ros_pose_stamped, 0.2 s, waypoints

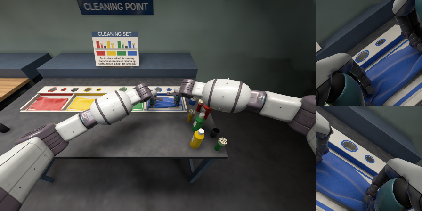R 797 -135 54, 3 0 -100, 100 0 3, 0, tips 20 56 150, 30 67 153, 6 64 152. L 797 40 38, 8 -2 -100, -99 14 -8, 18, tips 21 -39 153, 30 -77 154, 6 -77 155. Base. Head 0 46. Camera 201 0 634, 70 0 -72, 0 -100 0
right_pose: {position: {x: 0.7970, y: -0.1355, z: 0.0538}, orientation: {x: 0.708, y: 0.706, z: 0.008, w: 0.011}}
right_gripper: {position: 0.0000}
right_thumb: {thumb_x: 0.0202, thumb_y: 0.0560, thumb_z: 0.1496}
right_index: {index_x: 0.0296, index_y: 0.0668, index_z: 0.1534}
right_middle: {middle_x: 0.0062, middle_y: 0.0639, middle_z: 0.1518}
left_pose: {position: {x: 0.7973, y: 0.0395, z: 0.0382}, orientation: {x: -0.655, y: 0.754, z: -0.033, w: 0.026}}
left_gripper: {position: 0.0183}
left_thumb: {thumb_x: 0.0210, thumb_y: -0.0386, thumb_z: 0.1530}
left_index: {index_x: 0.0297, index_y: -0.0774, index_z: 0.1544}
left_middle: {middle_x: 0.0055, middle_y: -0.0772, middle_z: 0.1547}
base: {forward: 0.0000, left: 0.0000, turn_left: 0.000}
head: {pan: -0.001, tilt: 0.799}

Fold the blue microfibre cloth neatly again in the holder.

right_pose: {position: {x: 0.7971, y: -0.1355, z: 0.0534}, orientation: {x: 0.708, y: 0.706, z: 0.008, w: 0.011}}
right_thumb: {thumb_x: 0.0240, thumb_y: 0.0663, thumb_z: 0.1455}
right_index: {index_x: 0.0291, index_y: 0.0557, index_z: 0.1488}
right_middle: {middle_x: 0.0064, middle_y: 0.0631, middle_z: 0.1518}
left_pose: {position: {x: 0.7993, y: 0.0393, z: 0.0390}, orientation: {x: -0.655, y: 0.755, z: -0.031, w: 0.024}}
left_gripper: {position: 0.0241}
left_thumb: {thumb_x: 0.0210, thumb_y: -0.0358, thumb_z: 0.1530}
left_index: {index_x: 0.0297, index_y: -0.0790, index_z: 0.1544}
left_middle: {middle_x: 0.0056, middle_y: -0.0796, middle_z: 0.1548}
base: {forward: 0.0000, left: 0.0001, turn_left: 0.000}
head: {pan: 0.001, tilt: 0.799}
